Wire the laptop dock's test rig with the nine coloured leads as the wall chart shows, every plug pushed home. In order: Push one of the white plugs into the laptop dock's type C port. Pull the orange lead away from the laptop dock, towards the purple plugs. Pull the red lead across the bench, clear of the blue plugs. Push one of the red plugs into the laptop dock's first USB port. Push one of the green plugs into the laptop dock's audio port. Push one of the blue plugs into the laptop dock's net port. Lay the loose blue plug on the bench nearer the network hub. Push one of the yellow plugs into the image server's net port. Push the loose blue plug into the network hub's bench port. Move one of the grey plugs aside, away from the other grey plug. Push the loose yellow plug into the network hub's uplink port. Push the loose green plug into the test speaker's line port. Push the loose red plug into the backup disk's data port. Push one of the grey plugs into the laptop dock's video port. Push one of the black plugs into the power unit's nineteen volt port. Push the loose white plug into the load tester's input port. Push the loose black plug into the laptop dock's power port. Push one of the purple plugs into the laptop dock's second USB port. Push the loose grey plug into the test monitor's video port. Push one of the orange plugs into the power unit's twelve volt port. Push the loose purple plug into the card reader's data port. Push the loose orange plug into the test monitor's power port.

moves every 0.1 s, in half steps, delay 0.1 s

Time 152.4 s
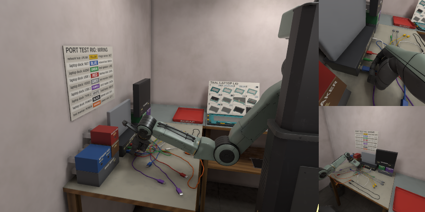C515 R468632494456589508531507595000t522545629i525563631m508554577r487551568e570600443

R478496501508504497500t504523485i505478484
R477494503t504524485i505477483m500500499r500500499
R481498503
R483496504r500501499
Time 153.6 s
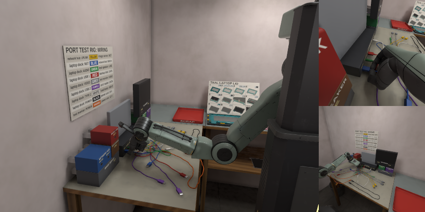C515 R466632494456589511532505595000t521546629i525564631m508554578r487550571e568599442

Rt501488501i498515499m500499512r500500508
R507492499t501486502i498516500r500499507
R515486496498494499500t501490501i499509501m500499504
R528482491497476497500t500497500m499500502
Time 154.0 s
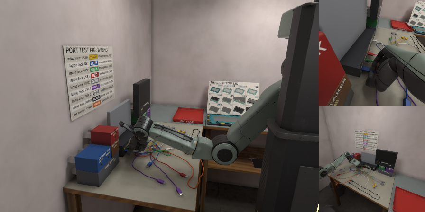C515 R468630493456589509530505595014t523533629i523580630m508552588r487549579e569600442

R541474487495458496500t500501499i500499500
R547474488493448495500
R544478489494442493500
R540486489497440492500
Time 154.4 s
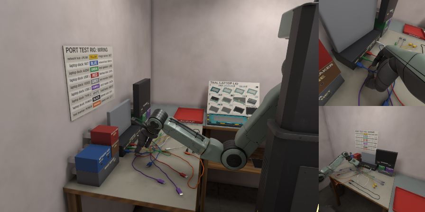C515 R477625490460591490494508599013t522534629i523579630m507552589r487549580e582607444

R535488489499440493500
R533490488500440491500
R535494489501440492500
R534498487503440493500
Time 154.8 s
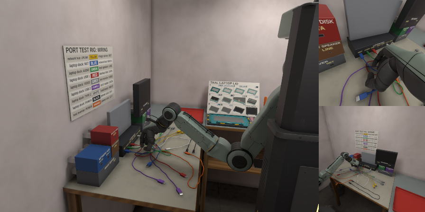C515 R487623486477594475446509583013t522534628i523579630m507552589r487549580e589610447

R532502486505440493500
R533508484509442495500
R533514480508444497500
R526520481505458498500
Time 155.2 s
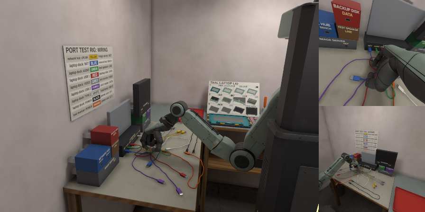C515 R494625482490596473418507557013t522534628i523579630m507552589r487549580e593611449

R517522486503474499500
R507518490502486501500
R500510496
R501506498
